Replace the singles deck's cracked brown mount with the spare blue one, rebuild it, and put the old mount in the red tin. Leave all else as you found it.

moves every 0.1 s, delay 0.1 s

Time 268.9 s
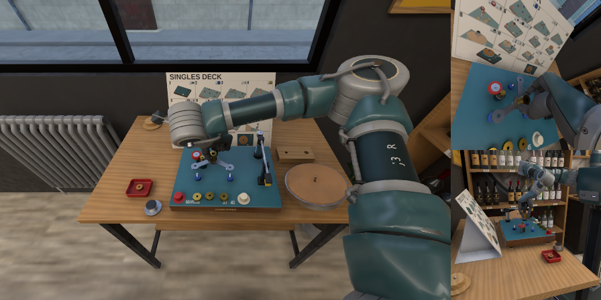C545 R489603342500600500546500589006t516531625i515561626m507545563r490543556l478542551e558539321

hold
hold
hold
hold
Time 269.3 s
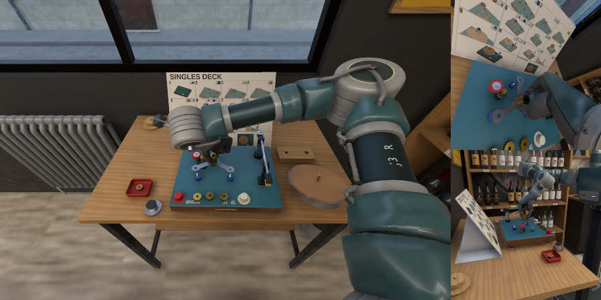C545 R489604342500600500546500589006t516531625i515561626m507545563r490543556l478542551e558539321

hold
hold
hold
hold
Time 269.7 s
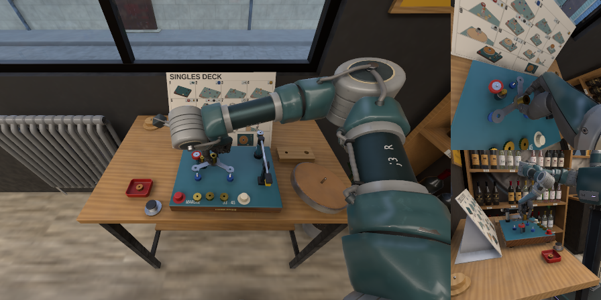C545 R489604342500600500546500589006t516531625i515561626m507545563r490543556l478542551e558539321

hold
R498499499
hold
hold
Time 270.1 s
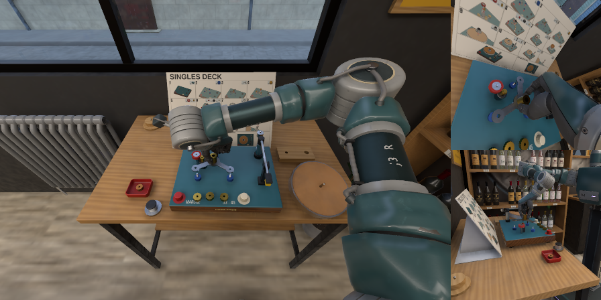C545 R488604342500600500546500589006t516531625i515561626m507545563r490543556l478542551e558539321

Rt501516495
hold
hold
hold
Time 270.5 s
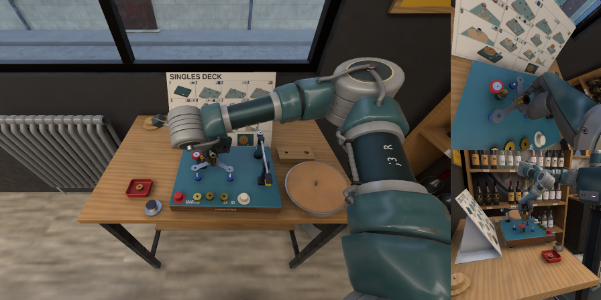C545 R488604342500600500546500589006t516531625i515561626m507545563r490543556l478542551e558539321

hold
hold
hold
hold
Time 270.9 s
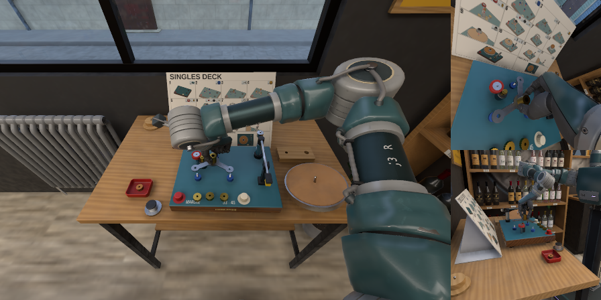C545 R488604342500600500546500589006t516531625i515561626m507545563r490543556l478542551e558539321

hold
hold
hold
hold
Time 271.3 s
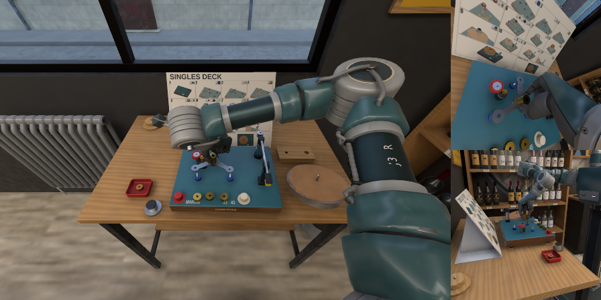C545 R488604342500600500546500589006t516531625i515561626m507545563r490543556l478542551e558539321

hold
hold
hold
hold
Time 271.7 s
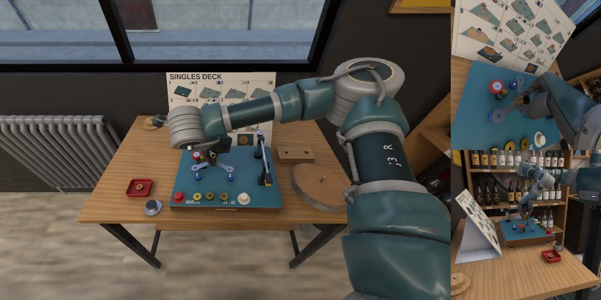C545 R488604342500600500546500589006t516531625i515561626m507545563r490543556l478542551e558539321

hold
hold
hold
R500505500501498500500
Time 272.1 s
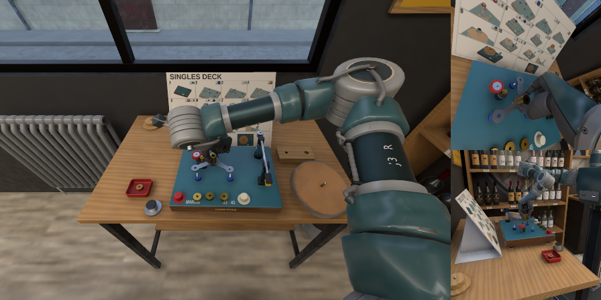C545 R488604342500600500546500589006t516531625i515561626m507545563r490543556l478542551e558539321

R501511500501497499500
R501513500
R500511499500499499500
hold
